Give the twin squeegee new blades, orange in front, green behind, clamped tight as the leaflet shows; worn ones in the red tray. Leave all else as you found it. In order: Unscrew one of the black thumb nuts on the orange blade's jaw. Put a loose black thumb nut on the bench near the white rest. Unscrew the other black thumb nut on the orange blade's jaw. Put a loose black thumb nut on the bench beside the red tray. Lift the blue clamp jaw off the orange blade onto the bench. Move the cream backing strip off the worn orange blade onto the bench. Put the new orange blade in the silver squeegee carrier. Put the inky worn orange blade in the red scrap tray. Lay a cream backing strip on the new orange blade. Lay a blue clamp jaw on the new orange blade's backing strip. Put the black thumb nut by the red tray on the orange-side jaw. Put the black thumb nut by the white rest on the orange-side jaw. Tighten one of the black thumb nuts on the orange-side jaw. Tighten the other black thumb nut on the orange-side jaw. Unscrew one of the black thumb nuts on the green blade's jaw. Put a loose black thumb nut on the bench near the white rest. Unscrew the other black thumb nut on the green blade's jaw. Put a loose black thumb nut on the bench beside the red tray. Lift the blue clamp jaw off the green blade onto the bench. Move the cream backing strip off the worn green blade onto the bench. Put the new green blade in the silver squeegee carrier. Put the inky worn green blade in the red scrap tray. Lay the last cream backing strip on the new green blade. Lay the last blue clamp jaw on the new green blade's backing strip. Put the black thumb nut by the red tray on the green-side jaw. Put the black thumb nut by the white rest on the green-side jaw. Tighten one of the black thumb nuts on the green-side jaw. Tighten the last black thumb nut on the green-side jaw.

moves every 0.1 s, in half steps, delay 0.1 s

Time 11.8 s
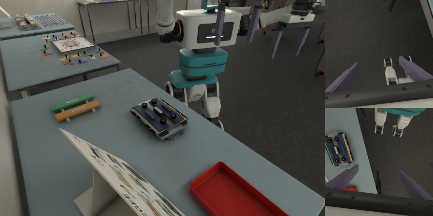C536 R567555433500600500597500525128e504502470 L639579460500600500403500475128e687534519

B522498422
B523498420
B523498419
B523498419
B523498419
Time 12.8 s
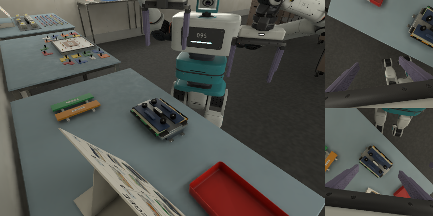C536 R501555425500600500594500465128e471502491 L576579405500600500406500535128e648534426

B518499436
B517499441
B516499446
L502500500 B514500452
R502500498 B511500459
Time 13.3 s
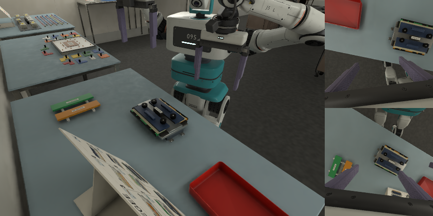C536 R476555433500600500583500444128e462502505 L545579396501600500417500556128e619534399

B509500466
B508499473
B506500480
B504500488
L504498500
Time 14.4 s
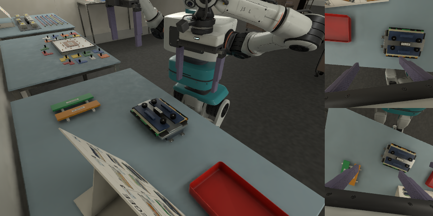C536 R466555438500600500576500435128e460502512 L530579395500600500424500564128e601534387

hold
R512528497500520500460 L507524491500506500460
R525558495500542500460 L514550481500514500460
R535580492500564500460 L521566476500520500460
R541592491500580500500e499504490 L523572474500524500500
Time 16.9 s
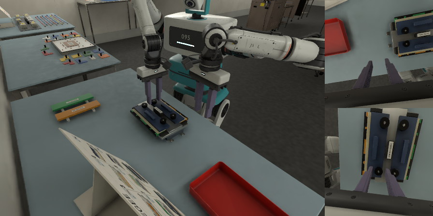C536 R491622433500600500418500443040e472509490 L537603386500600500443500582040e611548385

R500504500
hold
hold
hold
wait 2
R498500500500456500500
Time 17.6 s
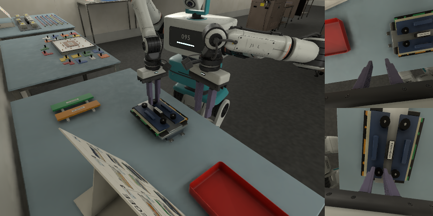C536 R491623433500600500418500443026e472510489 L537603386500600500443500582040e611548385

R498500500500410500500
R498500500500394500500
R498500500500396500500
R498500500500396498500e460530501
R498500498500396498500
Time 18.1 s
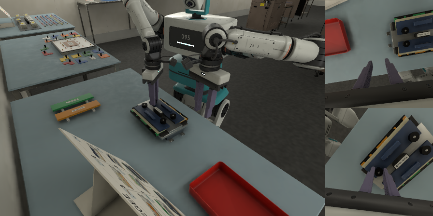C536 R491623433500600500477500403026e462515489 L537603386500600500443500582040e611548385

R498500498500396500500
R498500498500402500500e470528499
R498500498500440500500
R498500498500480500500
hold
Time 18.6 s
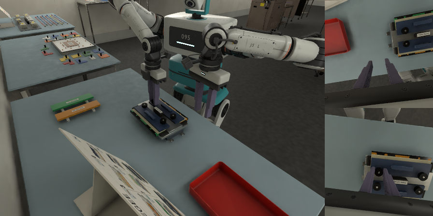C536 R491623433500600500559500419026e454522489 L537603386500600500443500582040e611548385

R498500498500500500500
hold
hold
R498500500500500500510
R498500500500502500503
R498500500500502500500
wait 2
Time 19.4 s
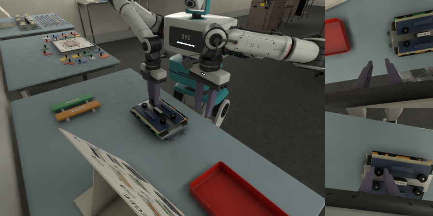C536 R491623433500600500560500420036e454523489 L537603386500600500443500582040e611548385

hold
hold
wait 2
R511500513
R521500525
R522500515
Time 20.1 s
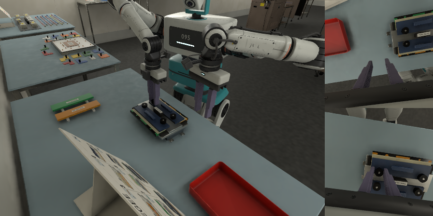C536 R492623434500600500560500420029e454522489 L537603386500600500443500582040e611548385

R511500495
R481500470
R454500461e489518495
R457500473e487510505
R482500500
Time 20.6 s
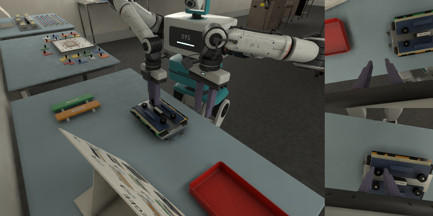C536 R490623431500600501560501420030e454523488 L537603386500600500443500582040e611548385

R519500528
R544498539
R541500529
R518500500
R481500472
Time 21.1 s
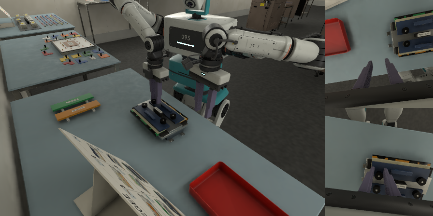C536 R494623436500600500560500420029e455521490 L537603386500600500443500582040e611548385

R454500461e489518495
R459500473e488508503
R482500500
R519500528
R546500539
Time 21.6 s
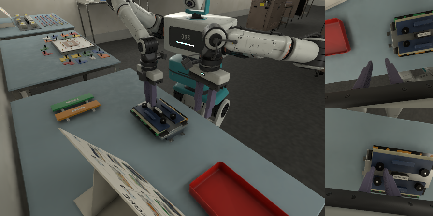C536 R487623431500600500560500420029e452523489 L537603386500600500443500582040e611547385

R541500527
R518498500
R481500472 L498500500
R454502461
R459500473e487510505
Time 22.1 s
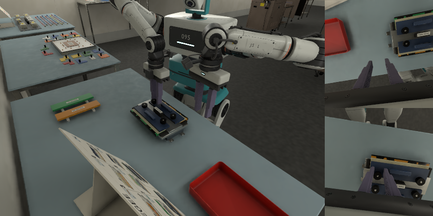C536 R493623434500600501560501420030e454522488 L537603386500600500443500582040e611547385

R482500500
R519500528
R544500541
R541500527
R520500500
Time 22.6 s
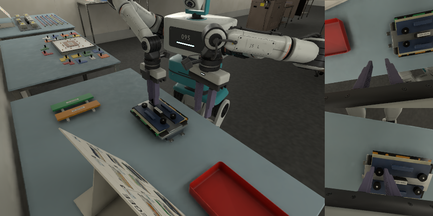C536 R492623434500600499560499420030e454522490 L537603386500600500443500582040e611548385

R483500472
R454500461e489518495
R457500471e485508504
R482500500
R519500530
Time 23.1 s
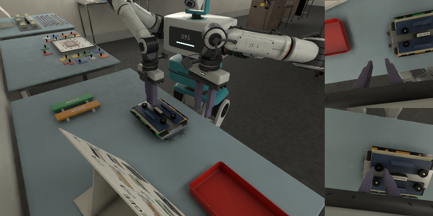C536 R488623430500600501560500420029e453524489 L537603386500600500443500582040e611547385

R544498539
R541498527
R520500500
R483500472
R454500461e488518497
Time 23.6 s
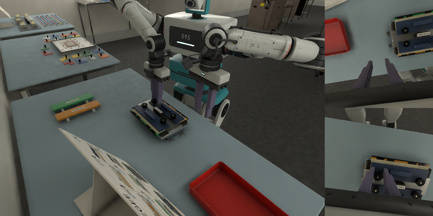C536 R495623435500600500560500420029e455521489 L537603386500600500443500582040e611547385

R457500471e487510507
R482500500
R519500530
R544498539
R541498527
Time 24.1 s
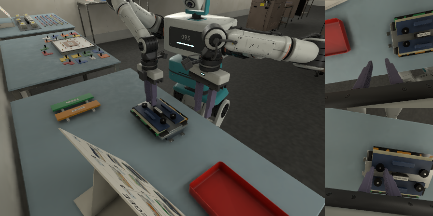C536 R489623432500600500560499420029e453523490 L537603386500600500443500582040e611548385

R520498500
R481500472
R454502461e489518495
R457500473e485508504
R482500500
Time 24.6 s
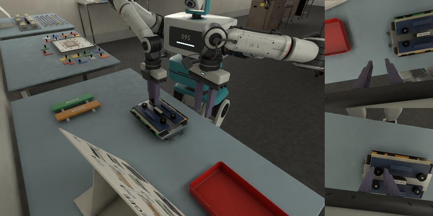C536 R490622431500600501560501420030e454523488 L537603386500600500443500582040e611548385

R519500528
R546500539
R541500529
R518500500
R481500472
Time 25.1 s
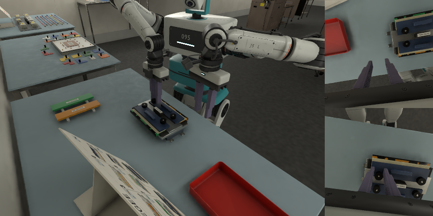C536 R494622436500600500560500420029e454521490 L537603386500600500443500582040e611547385

R454500461e489518495
R459500473e487510505
R484502502e491500511
R519500530e501486512
R544498539e513478508
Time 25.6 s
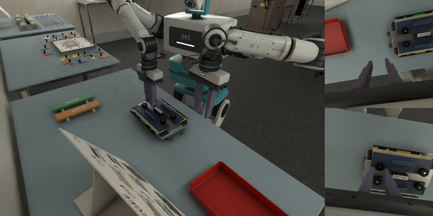C536 R487623431500600500560500420029e452523489 L537603386500600500443500582040e611548385

R539500525
R516500498
R481500470
R454500461
R460500477
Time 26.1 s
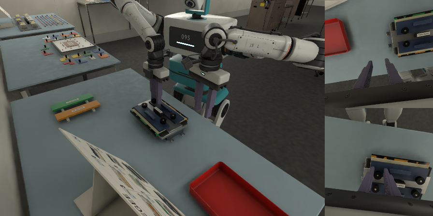C536 R492622433499600500560501420030e455522489 L537603386500600500443500582040e611548385

R484500502
R519500530
R546500539e515474508
R537500528
R513500508
